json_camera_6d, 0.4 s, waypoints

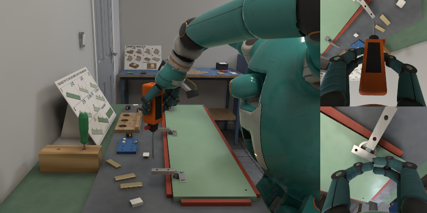R 60 -4 1514, -3 96 29, -54 -26 80, 0, tips 0 -9 129, 12 9 130, -12 5 129. L -18 4 751, -42 71 57, -66 20 -73, 35, tips 0 26 145, 12 -26 146, -12 -26 146. Base. Camera 461, 1 -96 -27
{"right": {"position": [0.060, -0.004, 1.514], "rotation": [-0.838, 0.137, -0.528, -0.544, -0.258, 0.798], "gripper": 0.000, "thumb": [0.000, -0.009, 0.129], "index": [0.012, 0.009, 0.130], "middle": [-0.012, 0.005, 0.129]}, "left": {"position": [-0.018, 0.004, 0.751], "rotation": [0.628, 0.678, -0.383, -0.659, 0.200, -0.725], "gripper": 0.035, "thumb": [0.000, 0.026, 0.145], "index": [0.012, -0.026, 0.146], "middle": [-0.012, -0.026, 0.146]}, "base": [0.000, 0.000, 0.000]}

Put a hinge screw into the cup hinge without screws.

{"right": {"position": [0.060, 0.000, 1.515], "rotation": [-0.839, 0.136, -0.527, -0.544, -0.258, 0.799], "gripper": 0.001, "thumb": [0.000, -0.007, 0.128], "index": [0.012, 0.005, 0.129], "middle": [-0.012, 0.005, 0.129]}, "left": {"position": [-0.017, 0.003, 0.751], "rotation": [0.620, 0.683, -0.386, -0.669, 0.204, -0.715], "gripper": 0.021, "thumb": [0.000, -0.004, 0.132], "index": [0.012, 0.002, 0.136], "middle": [-0.012, 0.000, 0.136]}, "base": [0.000, 0.000, 0.000]}
